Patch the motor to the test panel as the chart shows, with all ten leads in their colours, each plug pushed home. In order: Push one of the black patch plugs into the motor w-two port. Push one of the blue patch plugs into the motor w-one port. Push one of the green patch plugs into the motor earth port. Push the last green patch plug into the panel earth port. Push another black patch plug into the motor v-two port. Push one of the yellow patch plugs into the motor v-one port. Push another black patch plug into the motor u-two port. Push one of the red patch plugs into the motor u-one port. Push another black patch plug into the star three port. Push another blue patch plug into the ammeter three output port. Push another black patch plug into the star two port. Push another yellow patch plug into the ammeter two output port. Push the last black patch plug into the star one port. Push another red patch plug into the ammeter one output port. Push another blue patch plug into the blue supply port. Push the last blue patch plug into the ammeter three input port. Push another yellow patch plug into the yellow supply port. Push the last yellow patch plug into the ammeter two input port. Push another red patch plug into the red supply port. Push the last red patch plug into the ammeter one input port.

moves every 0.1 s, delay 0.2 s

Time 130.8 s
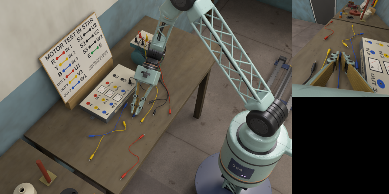C552 R489862519468564430409500542010e547697550

R497476508506500498500
R493468514512501494500
R491468517519501490500
R490472518524502488500
R489476516525502488500
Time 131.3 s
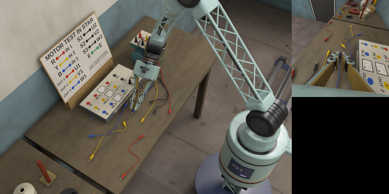C552 R487851524471573439410500544010e555682536

R489481513524502489500
R489484512522502489500
R489485511521502490500
R489486511521502490500
R489487510521502489500
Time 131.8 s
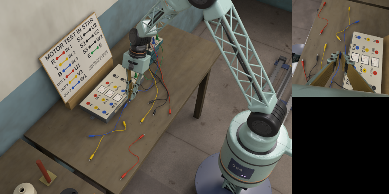C552 R482840531487596474412501547010e559668512

R488487511521502489500
R488488511521502489500
R488490512523502488500
R486490513525502486500
R485494515526502485500
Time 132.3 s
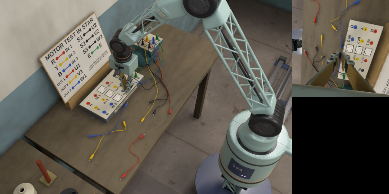C552 R477833537506599509414501551010e551669497

R484506516526502485500
R485516516525502486500
R488524510520501489500
R494528504514500493500
R498524501
